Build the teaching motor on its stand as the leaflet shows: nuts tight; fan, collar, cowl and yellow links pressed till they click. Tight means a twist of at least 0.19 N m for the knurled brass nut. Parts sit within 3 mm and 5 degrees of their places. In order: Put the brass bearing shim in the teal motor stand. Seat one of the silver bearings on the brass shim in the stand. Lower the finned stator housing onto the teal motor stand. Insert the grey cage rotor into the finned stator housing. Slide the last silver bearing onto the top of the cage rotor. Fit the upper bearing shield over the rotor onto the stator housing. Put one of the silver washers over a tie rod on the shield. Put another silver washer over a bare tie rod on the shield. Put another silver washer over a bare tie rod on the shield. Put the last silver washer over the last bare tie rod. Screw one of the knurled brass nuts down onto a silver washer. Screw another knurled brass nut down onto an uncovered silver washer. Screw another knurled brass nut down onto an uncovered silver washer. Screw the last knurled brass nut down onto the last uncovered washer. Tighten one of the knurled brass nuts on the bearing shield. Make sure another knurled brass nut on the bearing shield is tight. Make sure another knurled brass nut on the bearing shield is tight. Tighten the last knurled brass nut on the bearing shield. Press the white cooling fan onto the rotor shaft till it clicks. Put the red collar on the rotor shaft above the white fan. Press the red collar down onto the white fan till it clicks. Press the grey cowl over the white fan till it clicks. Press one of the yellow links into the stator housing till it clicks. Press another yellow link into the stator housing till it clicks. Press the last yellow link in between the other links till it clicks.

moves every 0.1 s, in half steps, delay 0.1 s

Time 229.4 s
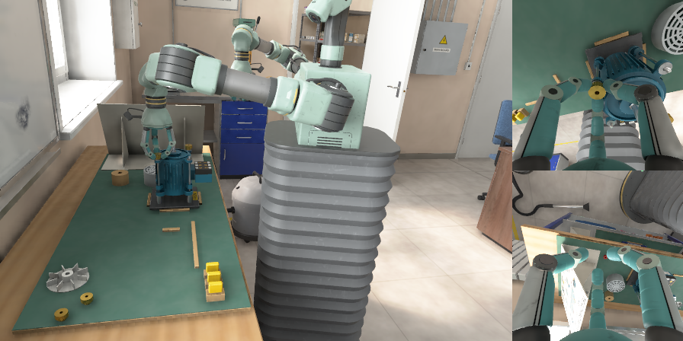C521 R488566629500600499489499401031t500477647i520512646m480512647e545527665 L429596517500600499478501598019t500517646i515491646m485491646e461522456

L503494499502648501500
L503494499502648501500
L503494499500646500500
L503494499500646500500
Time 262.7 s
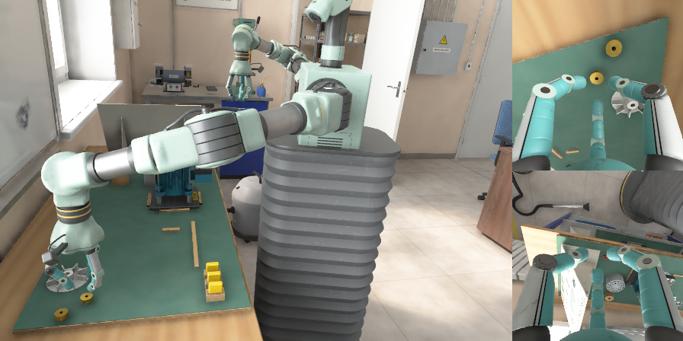C521 R488566629500600500489499401031t500477647i520512646m480512647e545527665 L419627403500600500411500455037t500526646i523486646m477487647e486546401

hold
L503496499
hold
L503502499
L506522499
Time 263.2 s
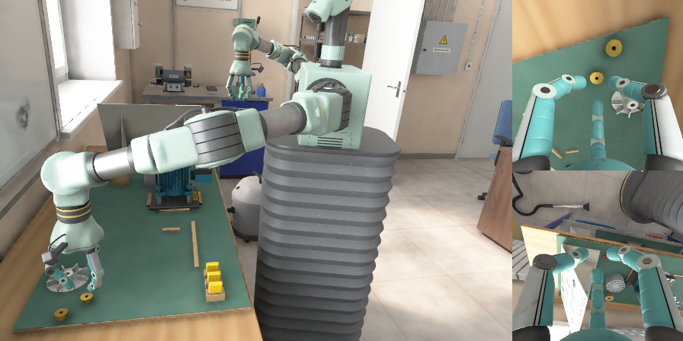C521 R488566629500600500489499401031t500477647i520512646m480512647e545527665 L419627403500600500411500455037t500526646i523486646m477487647e486546401

L506542499
L506554499
L504550501
L503532499
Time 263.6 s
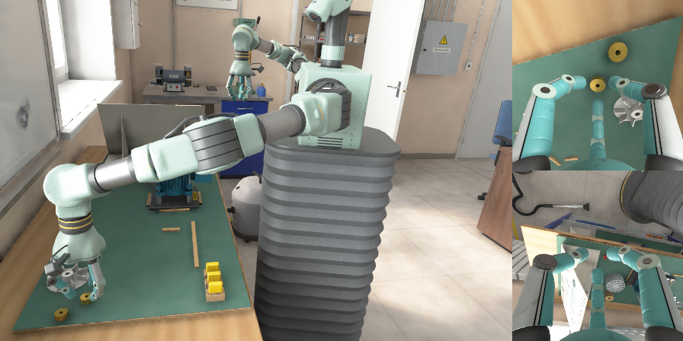C521 R488566629500600499489499401031t500477647i520512646m480512647e545527665 L419634402500600500411500455037t500526646i523486646m477487647e486549402

L502514501
hold
Lt500496500i496503500m504502500
Lt500491500i493505500m507504500
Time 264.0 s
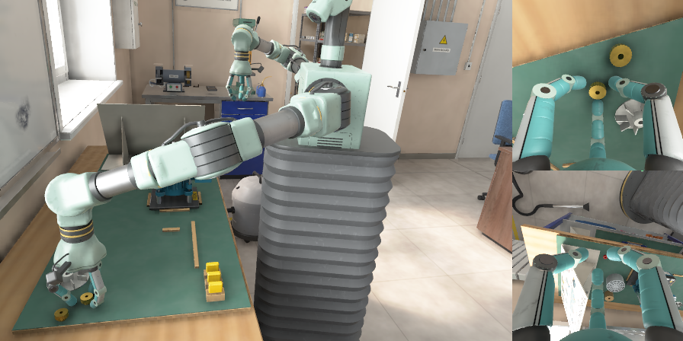C521 R488566629500600500489500401031t500477647i520512646m480512647e545527665 L419638402500600500411500455036t500526646i523486646m477487647e485552403

Lt500497499i496503498m505503498
Lt500498500i498502500m503502500
Lt500497500i497502500m504502500
Lt500497501i498501501m502501501
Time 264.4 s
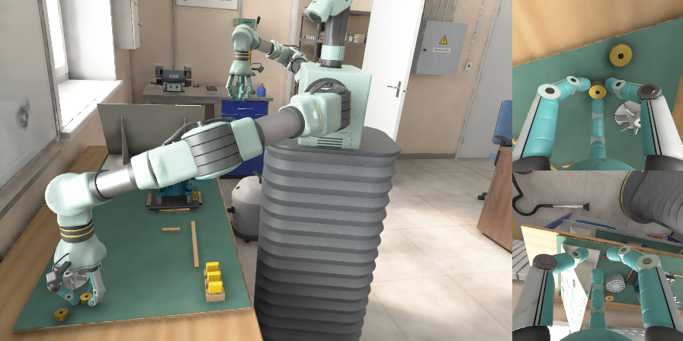C521 R488566629500600499489499401031t500477647i520512646m480512647e545527665 L419638403500600500411500455024t500521646i518490646m483490646e485552403

Lt500496500i496502500m501501500
Lt500499499i497501498m503502498
Lt500495497i492504496m509505496
Lt500494497i491505495m510506495
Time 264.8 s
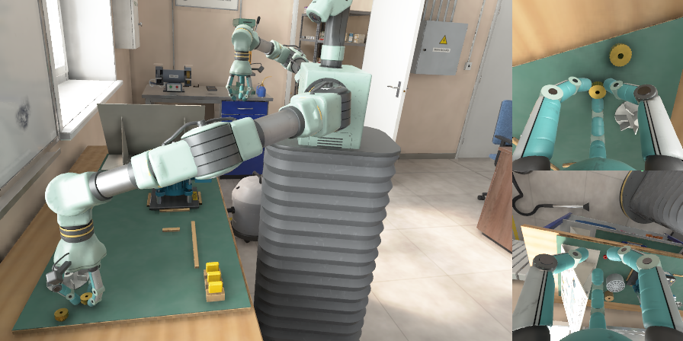C521 R488566629500600499489499401031t500477647i520512646m480512647e545527665 L419637403500600500411500455021t500519646i516491646m484491646e485552403

hold
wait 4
L503496502
hold
hold
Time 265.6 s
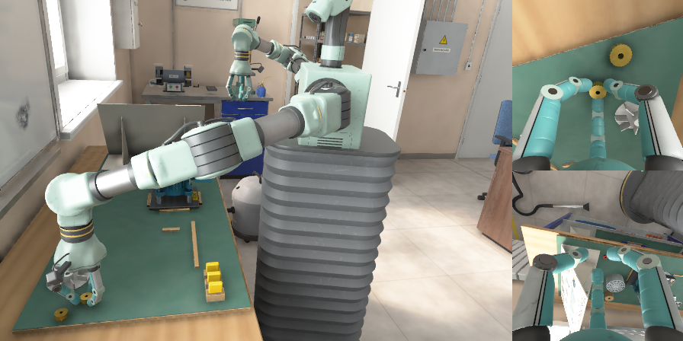C521 R488566629500600500489500401031t500477647i520512646m480512647e545527665 L419638403500600500411500455019t500518646i515492646m485491646e485552403

L503496499
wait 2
L503482502500496500500
L504462505500492500500
L509440523500484500500
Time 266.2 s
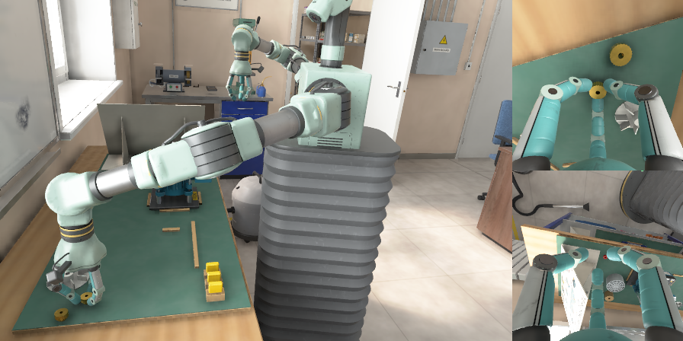C521 R488566629500600500489500401031t500477647i520512646m480512647e545527665 L419637403500600500411500455019t500518646i515492646m485491646e485552403

L517428550500474500500
L526426580500466500500e513448485
L533432604500464500500
L536442618500462500500t500493497m510505495
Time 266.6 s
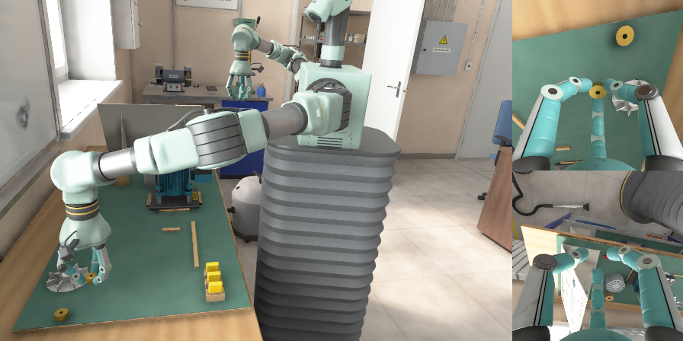C521 R488566629500600500489500401031t500477647i520512646m480512647e545527665 L422625412500600500419500441019t500518646i515492646m485491646e488542399

L539448625500462500500t500492497i490505496m511506495
L538452627500462500500t500492496i490505495m512507494
L538454627501462498500t500491496i488506494m513508493
L537456628501462498500
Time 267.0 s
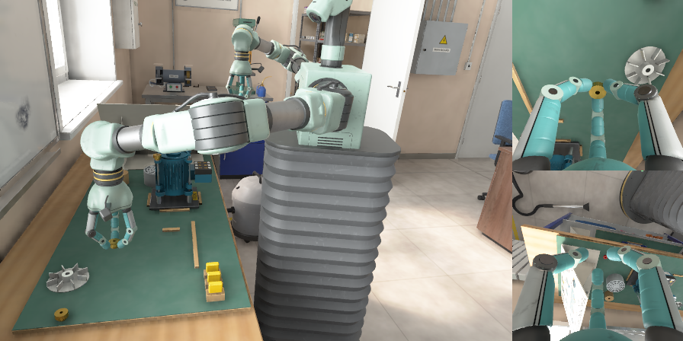C521 R488566629500600499489499401031t500477647i520512646m480512647e545527665 L427618430499600500432499427019t500517646i515492646m485491646e488539399

L539456628501462498500
L539456628500462500500
L539454628502462501500
L538456627502462501500
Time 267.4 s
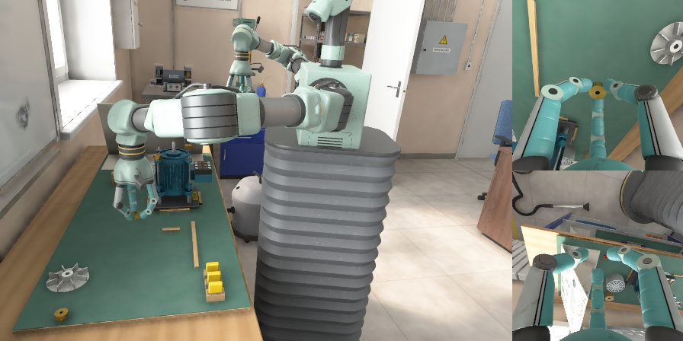C521 R488566629500600500489500401031t500477647i520512646m480512647e545527665 L433610452500600499450499414019t500517646i515492646m485491646e483536404

L538456627503462499500e451482561
L538456627501462498500
L538454627501462498500
L540456626501462498500
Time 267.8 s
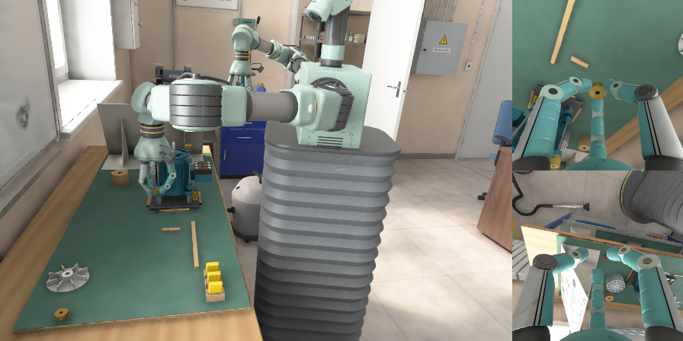C521 R488566629500600499489499401031t500477647i520512646m480512647e545527665 L440602476500600500473500404019t500517646i515492646m485491646e473532417

L539456625501462498500
L540456626500462500500
L539456625500462500500
L538460622502462501500
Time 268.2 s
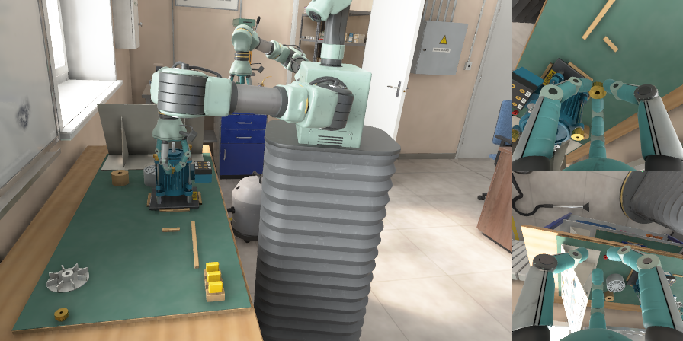C521 R488566629500600499489499401031t500477647i520512646m480512647e545527665 L447595498500600499495499400019t500517646i515492646m485491646e465530433

L535466616503462499500
L532478599503462499500
L525492577500462500500
L516502547500470500500
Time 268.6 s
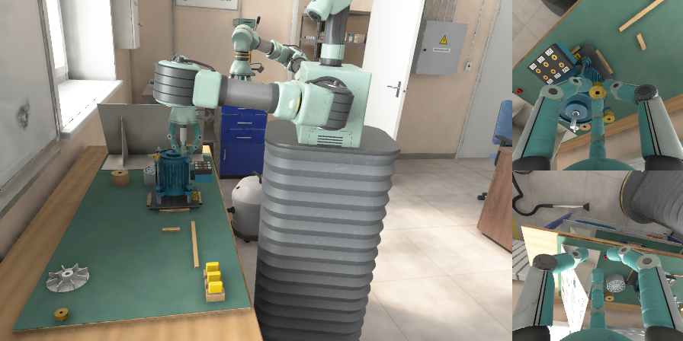C521 R488566629500600499489499401031t500477647i520512646m480512647e545527665 L452590518500600500517500402019t500517646i515492646m485491646e461529449

L510504521
hold
hold
L502496497502500501500
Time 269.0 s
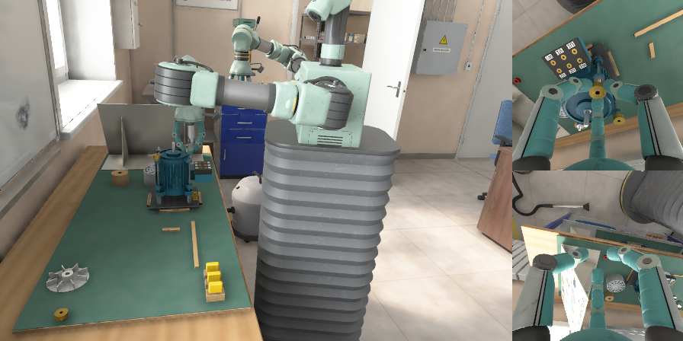C521 R488566629500600499489499401031t500477647i520512646m480512647e545527665 L454591522500600499528499404019t500517646i515492646m485491646e460531452

hold
hold
L501500498
L501504496
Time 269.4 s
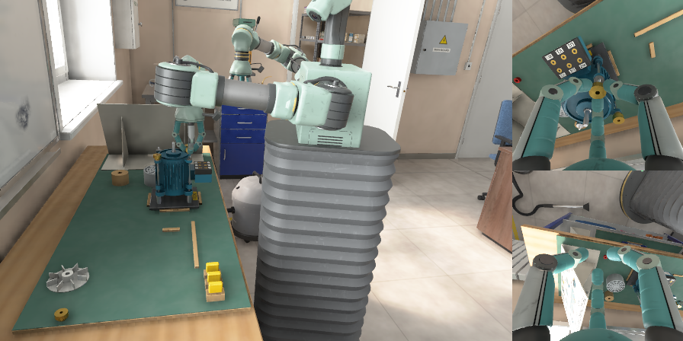C521 R488566629500600499489499401031t500477647i520512646m480512647e545527665 L454591522500600500528500404019t500517646i515492646m485491646e460531452

L501508496
L501510496
L502510497
L502510497i488505495
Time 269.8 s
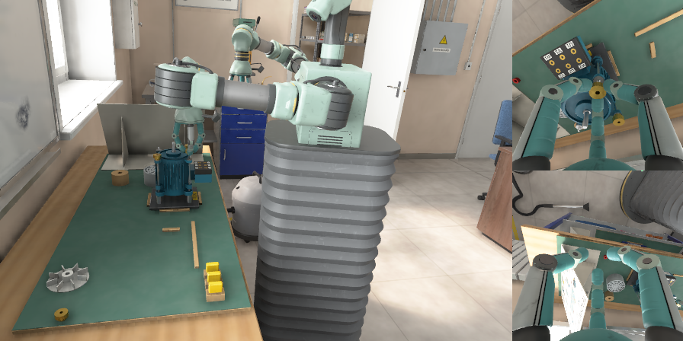C521 R488566629500600499489499401031t500477647i520512646m480512647e545527665 L453592522500600500528500404019t500517646i515492646m485491646e460532452

L504510498
L502510497
L502508497
L501504498
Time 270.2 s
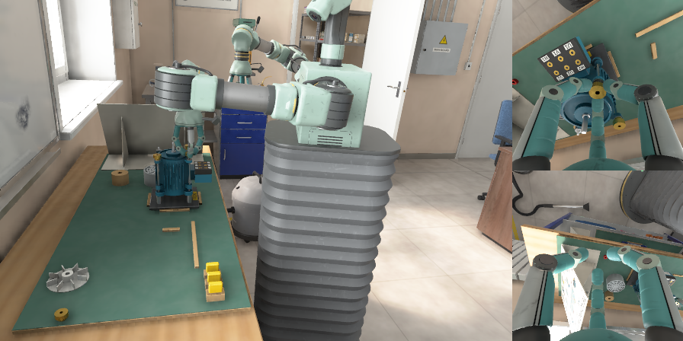C521 R488566629500600499489499401031t500477647i520512646m480512647e545527665 L453594522500600500528500404019t500517646i515492646m485492646e460533452

hold
hold
L503500499500516500500
L503500499500536500500
L503500499500576500500
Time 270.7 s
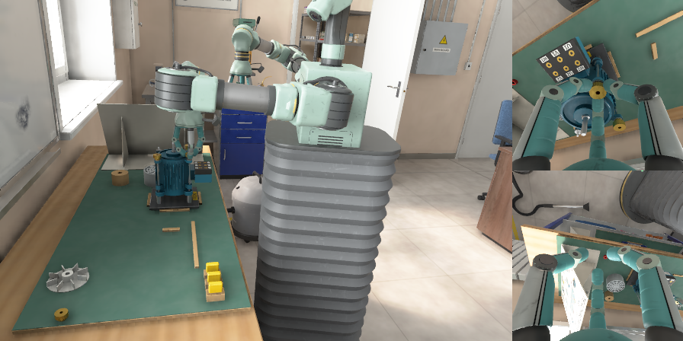C521 R488566629500600499489499401031t500477647i520512646m480512647e545527665 L453595522500600500526500404018t500517646i515492646m485492646e460533452

L503500499500610500500
L503500499500634500500
L503500499500644500500
L503500499500646500500m514506493
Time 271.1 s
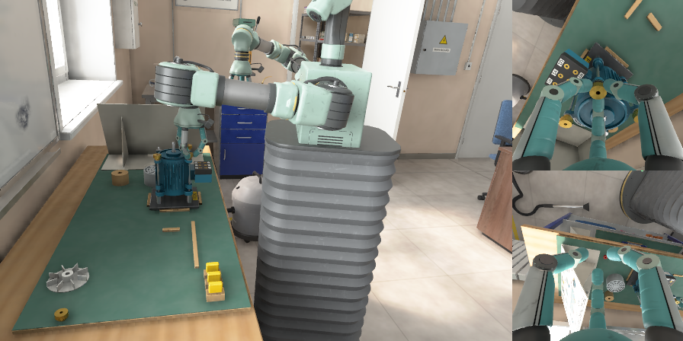C521 R488566629500600499489499401031t500477647i520512646m480512647e545527665 L454595522500600500463500407019t500518646i514492646m484492646e460528452

L503500499500646500500
L503500499500646500500
L503500499500646500500
L503498499500646500500
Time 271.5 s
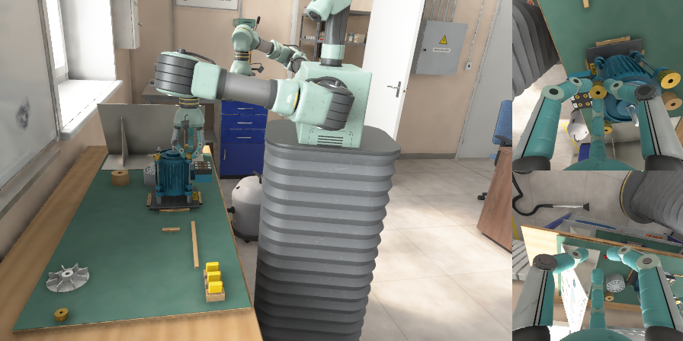C521 R488566629500600499489499401031t500477647i520512646m480512647e545527665 L453595522500600500406500466018t500518646i515492646m485492646e461524453

L503498499500646500500
L503500499500646500500
L504500501500646500500
L504498501500646500500
